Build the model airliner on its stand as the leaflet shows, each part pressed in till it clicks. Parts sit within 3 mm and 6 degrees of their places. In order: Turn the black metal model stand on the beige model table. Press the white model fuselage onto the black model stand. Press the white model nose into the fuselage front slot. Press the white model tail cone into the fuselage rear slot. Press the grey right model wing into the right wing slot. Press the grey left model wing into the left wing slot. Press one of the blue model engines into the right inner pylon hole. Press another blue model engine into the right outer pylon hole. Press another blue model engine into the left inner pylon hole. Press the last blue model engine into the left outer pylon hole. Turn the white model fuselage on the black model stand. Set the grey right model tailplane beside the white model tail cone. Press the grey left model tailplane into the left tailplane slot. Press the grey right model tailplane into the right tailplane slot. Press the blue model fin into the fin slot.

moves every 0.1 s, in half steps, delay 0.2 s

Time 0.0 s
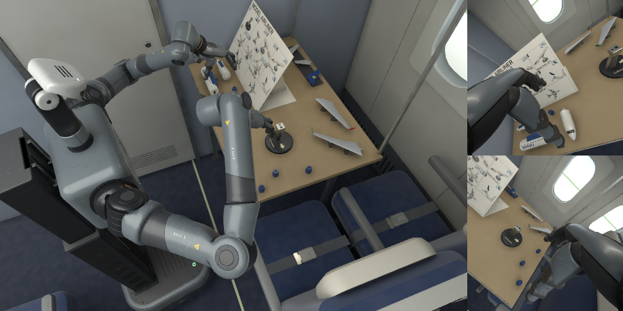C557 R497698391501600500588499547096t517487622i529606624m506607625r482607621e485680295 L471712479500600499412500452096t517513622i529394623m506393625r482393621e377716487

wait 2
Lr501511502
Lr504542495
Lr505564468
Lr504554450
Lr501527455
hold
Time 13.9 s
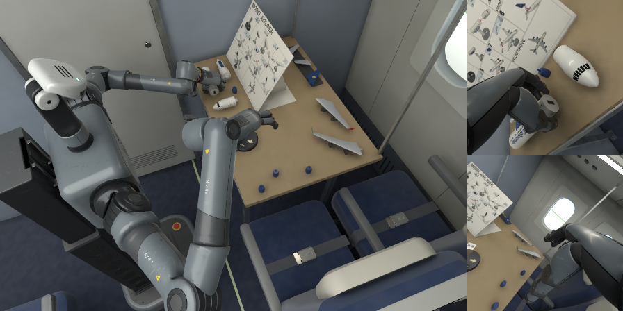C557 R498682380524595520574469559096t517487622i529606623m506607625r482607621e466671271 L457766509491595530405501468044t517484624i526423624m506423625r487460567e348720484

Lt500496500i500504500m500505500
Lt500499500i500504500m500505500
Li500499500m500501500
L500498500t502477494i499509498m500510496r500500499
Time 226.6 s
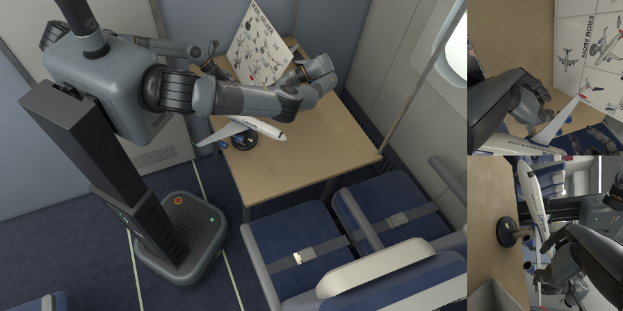C557 R519733465439570537435482426019t517522623i526570625m506543575r487540566e521673399 L485741487583516447509402485016t517470624i525437625m506437624r487460567e362691502

Rt500486502i502517502m500505522
Rt500474500i503528500m500529543
Rt500471498i503528498m500553544
Rt500478497i502520496m500557528
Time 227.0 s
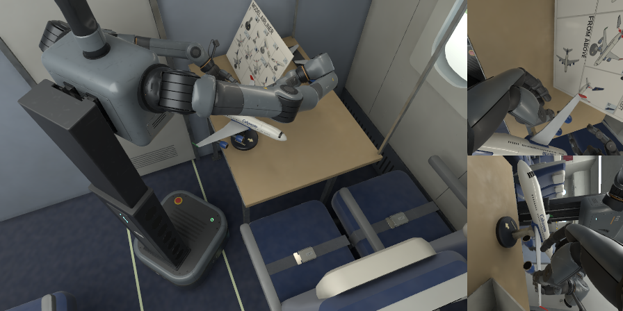C557 R519733465439570537435482426041t517509625i527587627m506548597r487540566e521673399 L485741487583516447509402485016t517470624i525437625m506437624r487460567e362691502

Rm500539508
Rm500518500
hold
R497496499499500498500t500502501i499493502m500497500
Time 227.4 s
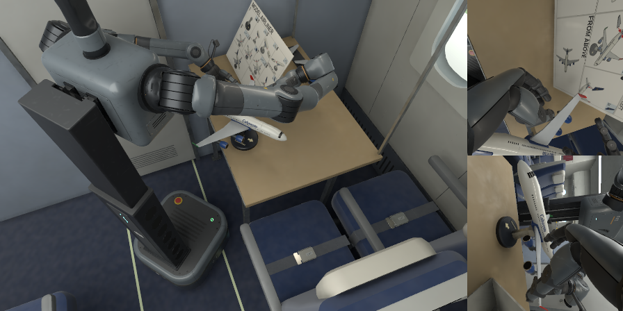C557 R519733465439570537435482426096t517488622i529606623m506604625r487540566e521673399 L485741487583516447509402485016t517470624i525437625m506437624r487460567e362691502

R489478493493496488500t500507502i499487502m500490500
R476458486488492474500t500511501i498484501m500488500
R452442469484488463500t500513501m500488500
R431438451480486456500i499491499m500488500
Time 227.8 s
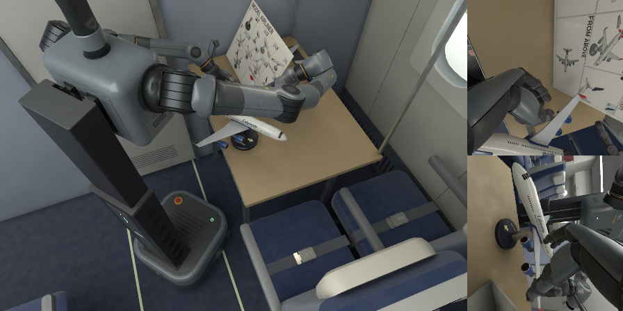C557 R516729463445577532436485425086t517493623i528594625m506597625r487540566e523669394 L486741487583516447509402485016t517470624i525437625m506437624r487460567e362691502

R417446441478484453500i500496500m500490500e514430452
R411460439478484451500t500504498i500495500m500495500e509440471
R417490443476484451500t500501500i500499500m500499500
R430516453477486455500t500512500i499491500m500493499r500500499
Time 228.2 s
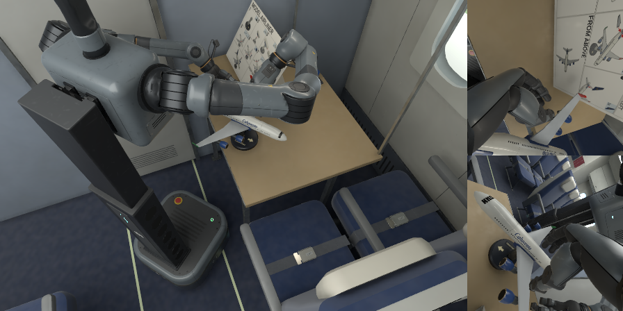C557 R501719451473595515440496420065t517503624i527586625m506585625r487540567e527654384 L485741487583516447509402485016t517470624i525437625m506437624r487460567e362691502

R454534472482490468500t500501500i500499500m500499500r500500501
R477540485489492481500t500503500
R493528494495496491500r500500501
Rt500501500
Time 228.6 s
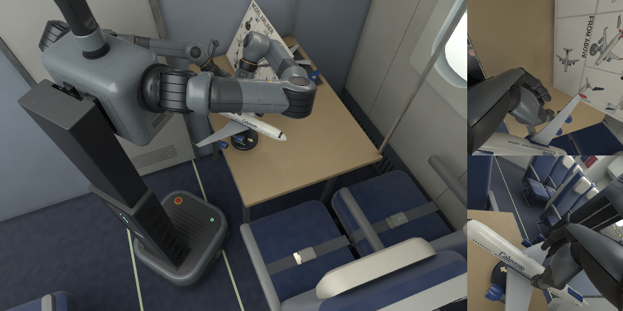C557 R491725444499600501447500415058t517508624i527583625m506584625r487540567e527656388 L485741487583516447509402485016t517470624i525437625m506437624r487460567e362691502

hold
hold
R496518501
R494534502499502498500
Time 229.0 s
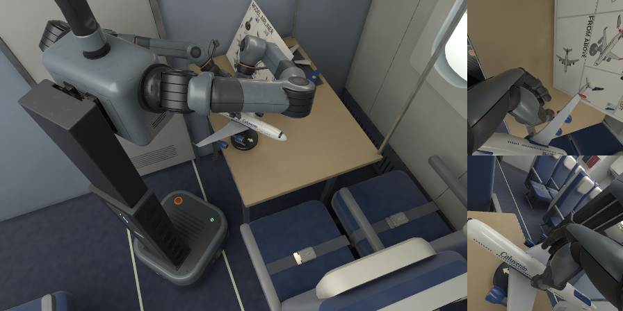C557 R491726443499600501447500415058t517509624i527583625m506584625r487540567e527656388 L485741487583516447509402485016t517470624i525437625m506437624r487460567e362691502

R494538502
R497534503
R498528501
R499522498t500502500i500497500m500497500
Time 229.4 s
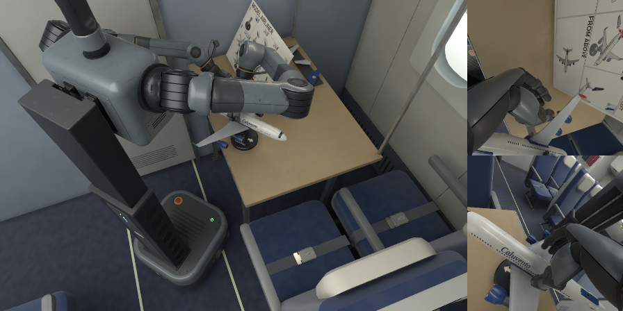C557 R490733444500600500446500416058t517509624i527583625m506584625r487540567e526660390 L485741487583516447509402485016t517470624i525437625m506437624r487460567e362691502

R500516500t500504500i500495500m500495500
Rt500504500m500495500
R498502501t500504500i500495500m500495500
Rt500504500i500495500m500495500
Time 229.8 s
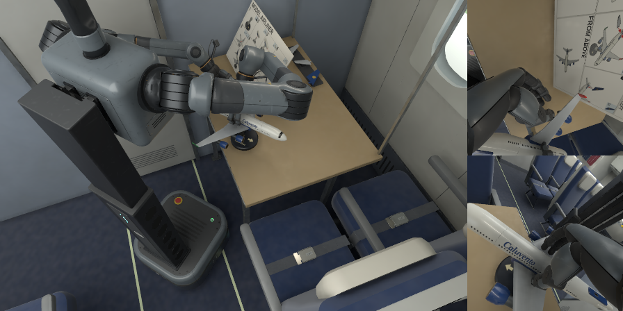C557 R490737444500600500446500416051t517512624i527579625m506580625r487540567e526662391 L485741487583516447509402485016t517470624i525437625m506437624r487460567e362691502

Ri500495500m500495500
R500500500t500504500i500495500m500495500
Rt500504500i500495500m500495500
Rt500505500i500499500m500498500
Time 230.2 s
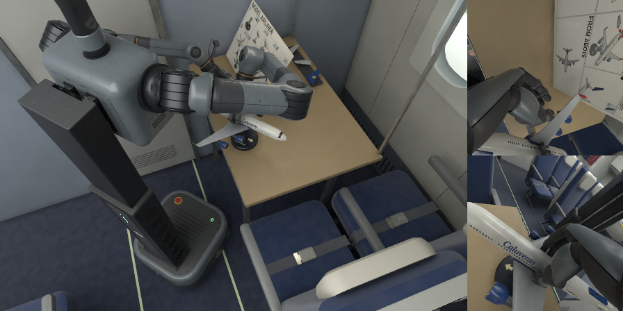C557 R490737444500600500446500416042t517516624i526574625m506574625r487540567e526662391 L485741487583516447509402485016t517470624i525437625m506437624r487460567e362691502

Rt499505500i500501500m500500499
Rt500501500i500498500m500498500
Rt501522494i499487497m500488496r500500498
Rt505542483i498475493m500477491r500500497
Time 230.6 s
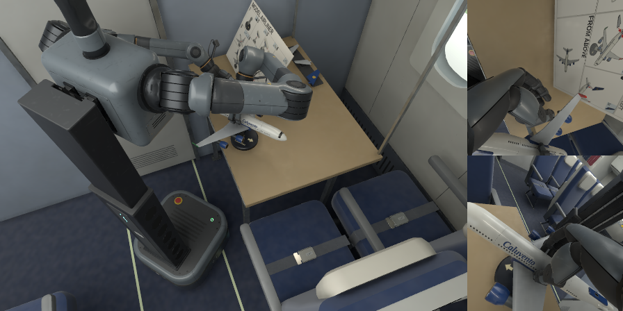C557 R490737444500600500446500416035t517521624i526573625m506573625r487540566e526662391 L485741487583516447509402485016t517470624i525437625m506437624r487460567e362691502

Rt507554470i497468488m500470485
Rt508553471m500471486r500500497
R500498500t508554471i497467488m500469486r500500497
R499490498r500500497
R501482497r500500497
R518482496500492500500
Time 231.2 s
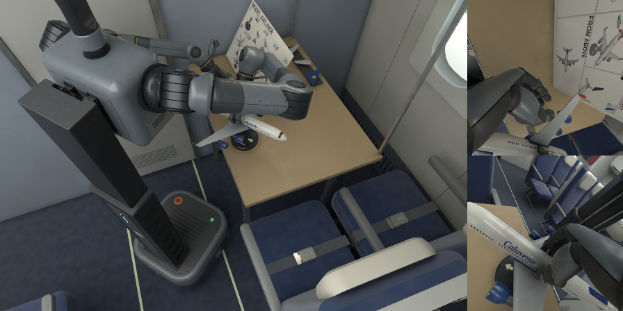C557 R490737444500600501446501416033t516522624i526572625m506572625r487540562e526661391 L485741487583516447509402485016t517470624i525437625m506437624r487460567e362691502

R535496491500480500500t509547474i498473489r500500497
R555516486500470500500t506528483i498477491m500483493
R572516488500464500500t504517491i498479493m500492499r500501498
R583518489500462500500t503516491m500496501
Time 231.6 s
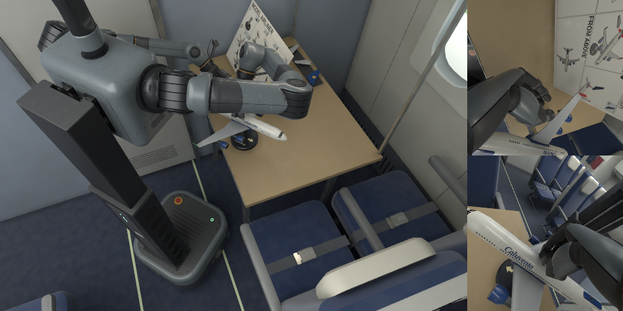C557 R493732442500600500454500411000t519554613i525559622m506547614r487540559e526658389 L484741486583516447509402485016t517470624i525437625m506437624r487460567e362691502

R559522493502476499500t504519488i498478491m500495499r500502499
Rt505522486i498477490m500494498
Rt505520487i498477490m500497501
Rt504517491i498480492m500500504
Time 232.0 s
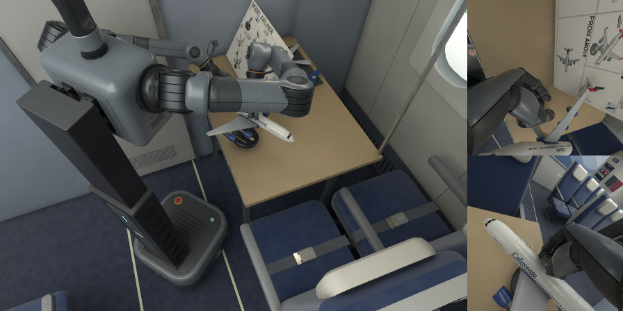C557 R505732440499600500473500404000t518554615i524557623m506542613r487542558e527655388 L485741486583516447509402485016t517470624i525437625m506437624r487460567e362691502

R503502503500500500500t502510494i499484494m500503506r500501498
Rt501504497i499488496m500506507
Rt500499500i499490498m500505506r500501498
Rt499493502i499493499m500508506r500501498
